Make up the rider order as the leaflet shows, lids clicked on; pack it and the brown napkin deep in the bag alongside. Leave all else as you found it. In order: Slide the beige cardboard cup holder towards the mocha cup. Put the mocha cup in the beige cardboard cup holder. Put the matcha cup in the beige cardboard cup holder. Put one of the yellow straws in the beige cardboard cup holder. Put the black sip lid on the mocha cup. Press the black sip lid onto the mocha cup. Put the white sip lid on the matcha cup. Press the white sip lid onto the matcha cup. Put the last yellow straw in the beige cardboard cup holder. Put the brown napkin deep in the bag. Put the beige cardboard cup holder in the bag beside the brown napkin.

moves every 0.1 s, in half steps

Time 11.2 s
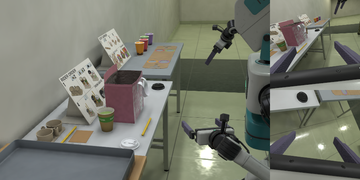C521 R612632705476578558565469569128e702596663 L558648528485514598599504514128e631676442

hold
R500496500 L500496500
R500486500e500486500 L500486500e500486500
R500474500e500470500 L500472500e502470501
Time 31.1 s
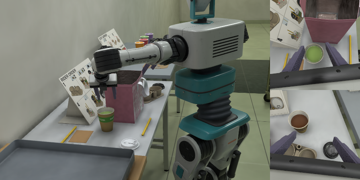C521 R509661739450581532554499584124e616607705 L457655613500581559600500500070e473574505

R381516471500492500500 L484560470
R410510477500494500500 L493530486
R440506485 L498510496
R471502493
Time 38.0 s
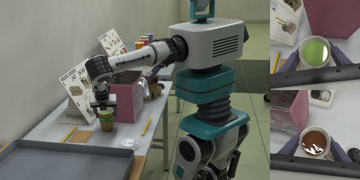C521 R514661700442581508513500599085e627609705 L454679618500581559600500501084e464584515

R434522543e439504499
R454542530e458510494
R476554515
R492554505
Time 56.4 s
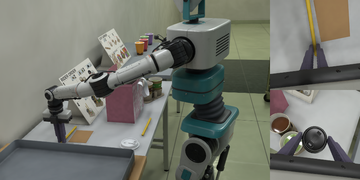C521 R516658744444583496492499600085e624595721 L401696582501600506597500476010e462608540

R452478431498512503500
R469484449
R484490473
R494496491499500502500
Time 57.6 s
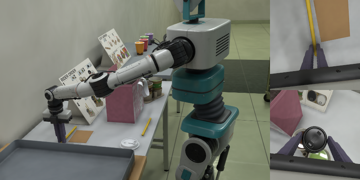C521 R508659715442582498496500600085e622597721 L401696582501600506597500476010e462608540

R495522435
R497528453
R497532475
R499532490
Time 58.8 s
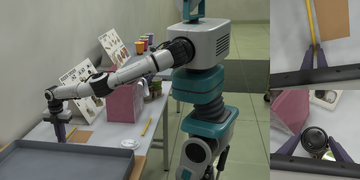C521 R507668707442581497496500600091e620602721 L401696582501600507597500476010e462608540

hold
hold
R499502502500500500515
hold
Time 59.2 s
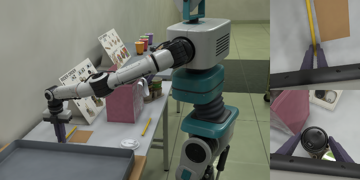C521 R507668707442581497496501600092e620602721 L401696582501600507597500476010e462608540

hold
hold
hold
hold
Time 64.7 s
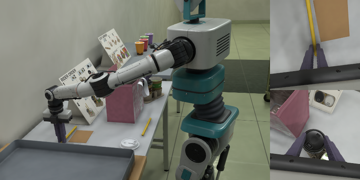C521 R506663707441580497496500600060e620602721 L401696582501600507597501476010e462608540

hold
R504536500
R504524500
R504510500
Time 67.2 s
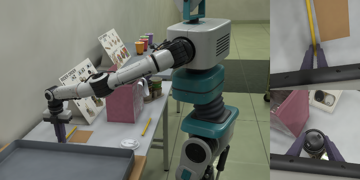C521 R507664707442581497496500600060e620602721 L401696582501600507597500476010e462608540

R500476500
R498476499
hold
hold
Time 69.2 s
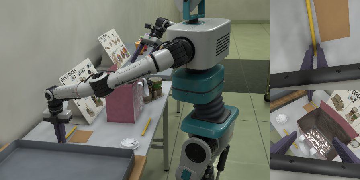C521 R496626655446577467448500585120e587601722 L401696582501600506597500476010e462608540

R478532357500466500500
R481532357501468498500
R480536361501474498500
R482542367502478497500
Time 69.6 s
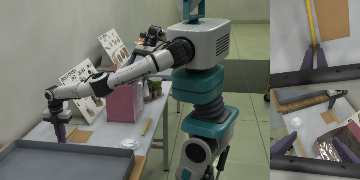C521 R492633623456578456429500570120e562606711 L401696582501600506597500476010e462608540

R484556373502482497500
R485568380504486498500
R488582390504492498500
R489592400502494497500
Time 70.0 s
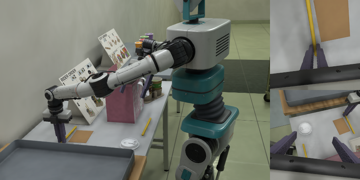C521 R488647597463581454421500562120e545613693 L401696582501600506597500476010e462608540

R491606411501496498500
R492616421501496498500
R496618433501496498500
R495612445
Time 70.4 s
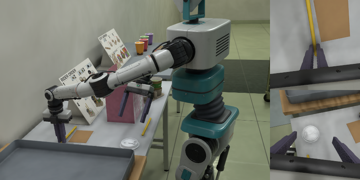C521 R487671579467582454419500558120e542624677 L401696582501600506597500476010e462608540

R496590462
R498564477499500502500
R500536493
hold
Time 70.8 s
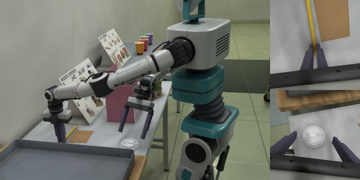C521 R486685572467582453418500558120e543630671 L401696582501600506597500476010e462608540

hold
hold
R493514488
R488526478
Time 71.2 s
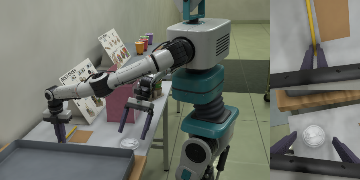C521 R486687572466582453419500558120e543630670 L401696582501600506597500476010e462608540

R488532478
R489532484
R492528490
R495522492
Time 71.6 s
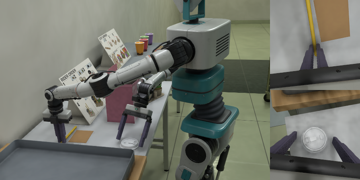C521 R483694568467582453419500558120e543632664 L401696582501600506597500476010e462608540

R498512496
hold
hold
R500500500500500500465
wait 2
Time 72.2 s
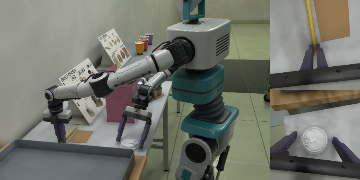C521 R483695567466582453419500558120e543633663 L401696582501600507597500476010e462608540

hold
hold
hold
hold
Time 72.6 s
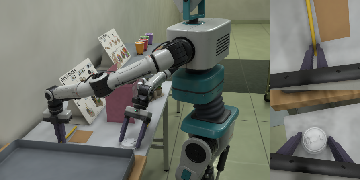C521 R483695567466582453419500558088e543633663 L401696582501600507597500476010e462608540

hold
hold
hold
R500478500500500500497
R499452502500500500496
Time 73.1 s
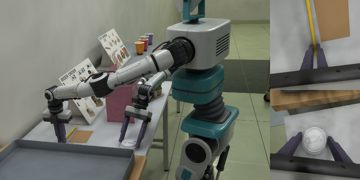C521 R483693567466582453419500558086e543632664 L401696582501600507597500476010e462608540

R499428502500500500508
R501412506
R505396515501498498510
R508388529
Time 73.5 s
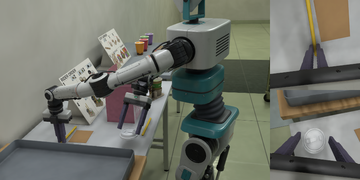C521 R484675569467582453418500558095e539625668 L401696582501600507597500476010e462608540

R511388545500496500490
R514394559500494500500
R512422551500494500500
R507466526
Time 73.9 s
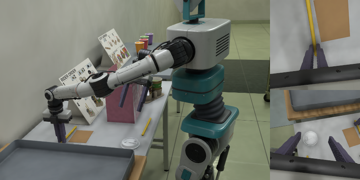C521 R486653580468582452417499555085e538616679 L401696582501600507597500476010e462608540

R501494506
hold
R500502500500500500535
R502514497
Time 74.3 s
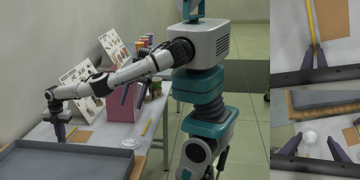C521 R487652580468582452416500555085e538616679 L401696582501600507597500476010e462608540

R503532492500502500500
R501560484500512500500
R501588477500522500500
R503606473500528500500
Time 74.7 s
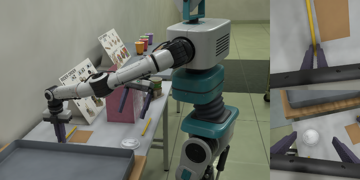C521 R487665577464582455421500562120e540622676 L401696582501600506597500476010e462608540

R504608472500530500500
R505590477500522500500
R504564483500512500500
R501534491
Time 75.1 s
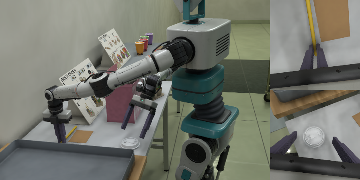C521 R488684572458582462432500574120e545633668 L401696582501600506597500476010e462608540

R502512497
hold
hold
R490514493
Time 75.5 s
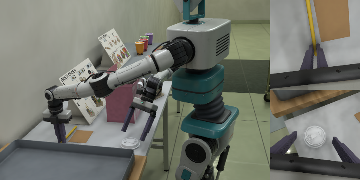C521 R488686572458582462433500574120e545634667 L401696582501600507597500476010e462608540

R480530487
R482536484
R488536490
R491530492
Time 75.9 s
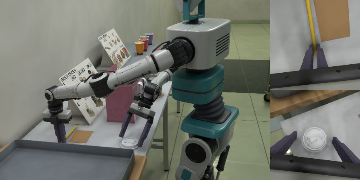C521 R484693569458582462433500574120e545635663 L401696582501600506597500476010e462608540

R494522494
R497512498
hold
hold
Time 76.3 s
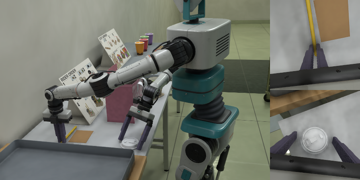C521 R483696568458582461432500574120e546636661 L401696582501600506597500476010e462608540

R498502499500500500465
R498500499
hold
R500498500
hold
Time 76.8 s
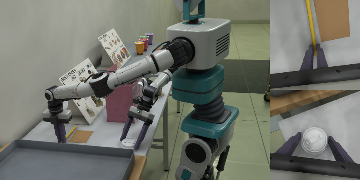C521 R483695568458582461432500574090e545636661 L401696582501600507597500476010e462608540

hold
hold
hold
R500502500
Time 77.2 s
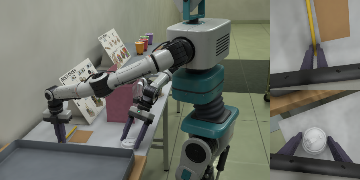C521 R483695568458582461432500574086e546636661 L401696582501600507597500476010e462608540

hold
hold
hold
R500496500
R500490500
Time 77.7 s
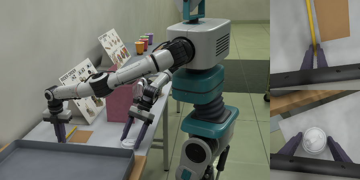C521 R483695568458582461432500574085e546636661 L401696582501600507597500476010e462608540

R500482500
R500478500
R500476500
R500478500
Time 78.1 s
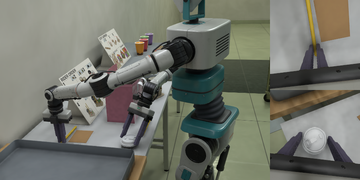C521 R483690568458582461433500574085e544634662 L401696582501600507597500476010e462608540

R500486500
hold
hold
hold
R500480500
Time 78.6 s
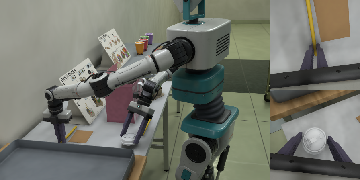C521 R483689568458582461432500574085e544634662 L401696582501600507597500476010e462608540

R501454503
R504426512499498502500
R509410527499496502500
R514400545499492502500
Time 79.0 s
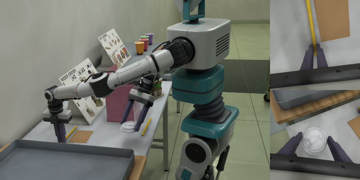C521 R485672572458581460431500572085e542629667 L401696582501600507597500476010e462608540

R519398560497488501500
R522400573496486502500
R523406582496486502500
R524410587496486502500
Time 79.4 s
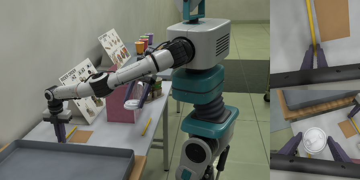C521 R489653586460579454425500566085e543620684 L401696582501600507597500476010e462608540

R526416593496488502500
R527420598496490502500
R527424601496492502500
R527430606496494502500
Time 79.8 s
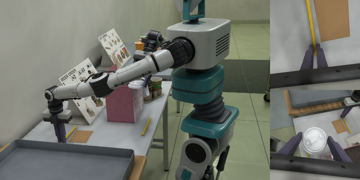C521 R495635607461577449420500560085e554612703 L401696582501600507597500476010e462608540

R528436608496494502500
R527442613
R525446616499502502500
R524454621497506501500
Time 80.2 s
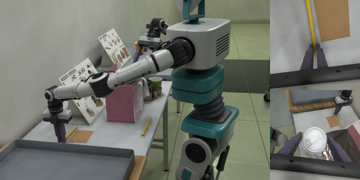C521 R502621635460575447420499560085e573606717 L401696582501600507597500476010e462608540

R523462622497510501500
R521472626500514500500
R518482626500518500500
R517496628501522498500
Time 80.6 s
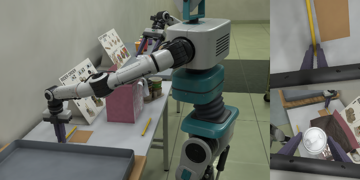C521 R507615662454574451427500568085e595601723 L401696582501600507597500476010e462608540

R516508630501528498500
R513520627502532497500
R513530627503536495500
R512540625503538495500
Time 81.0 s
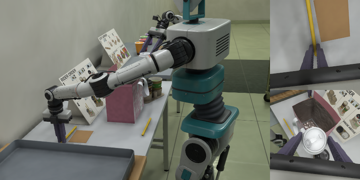C521 R510620690445576465446500584085e614597723 L401696582501600507597500476010e462608540

R513550623503538495500
R515556620503538495500
R518562619504538493500
R522566617504536493500
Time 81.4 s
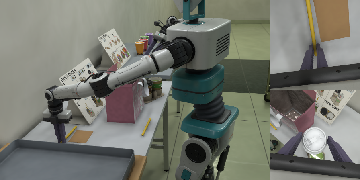C521 R513631713441578480469500595085e626594720 L401696582501600507597500476010e462608540

R524568613503532495500
R531568611502528494500
R535566608502524494500
R539560602502518497500
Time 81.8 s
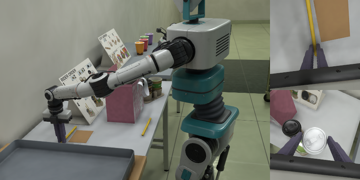C521 R521647740442581494491501600085e631592719 L401696582501600507597500476010e462608540

R542552589502514497500
R536536566
R524522544
R514510523
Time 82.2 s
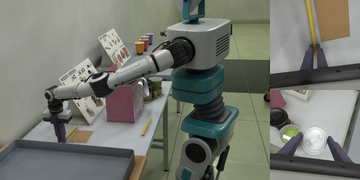C521 R528655753443582497495500600085e632593718 L401696582501600507597500476010e462608540

hold
hold
R498500499500502500500
hold
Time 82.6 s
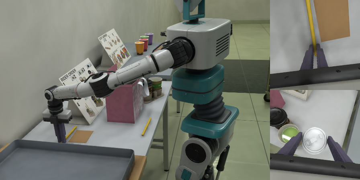C521 R528655753443582498496500600085e632592718 L401696582501600507597500476010e462608540

hold
R498504477
R494508453
R491512437
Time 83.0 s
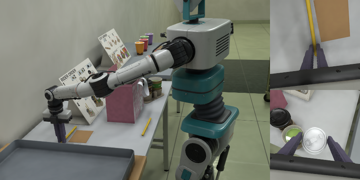C521 R527656747443582498496500600085e633591718 L401696582501600507597500476010e462608540

R488514426
R489516421
R490518424
R488522437
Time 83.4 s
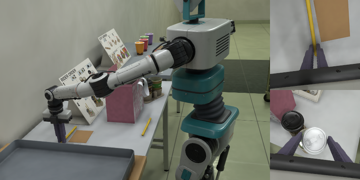C521 R525659732443582498496500600085e635589717 L401696582501600507597500476010e462608540

R492528454
R497532475
R498532492
R500530500
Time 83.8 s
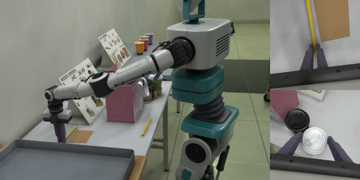C521 R523666726443582498496500600087e634592717 L401696582501600507597500476010e462608540

R500524500
R500512500
hold
R502508501501500498494
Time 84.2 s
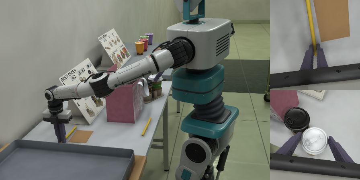C521 R523668725442582498496500600091e634593717 L401696582501600507597500476010e462608540

hold
R502504501500500500504
hold
hold
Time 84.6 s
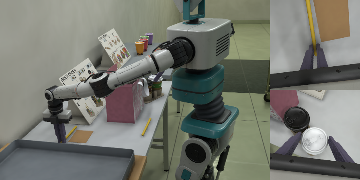C521 R523668725442582498496500600091e634593717 L401696582501600507597500476010e462608540

hold
hold
hold
hold
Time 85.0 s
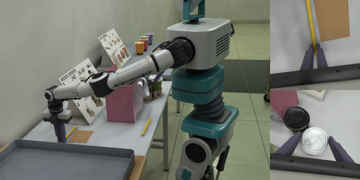C521 R523668725442582498496500600092e634593717 L401696582501600507597500476010e462608540

R500500500
hold
hold
hold
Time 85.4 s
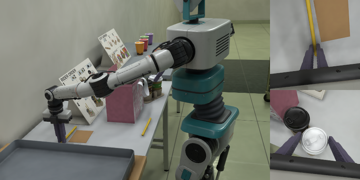C521 R523668725442582498496500600092e634593717 L401696582501600507597500476010e462608540

R500500500500500500514
hold
hold
hold
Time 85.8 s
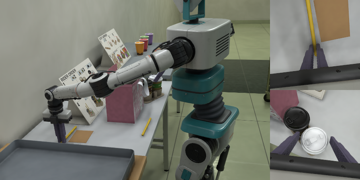C521 R523668725442582498496500600106e634593717 L401696582501600507597500476010e462608540

hold
hold
hold
hold
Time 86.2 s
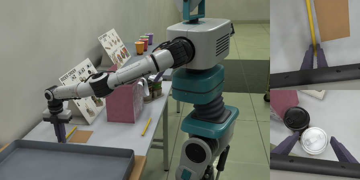C521 R523668725442582498496500600106e634593717 L401696582501600507597500476010e462608540

R500496500
R499482502
R499468502
R498464499
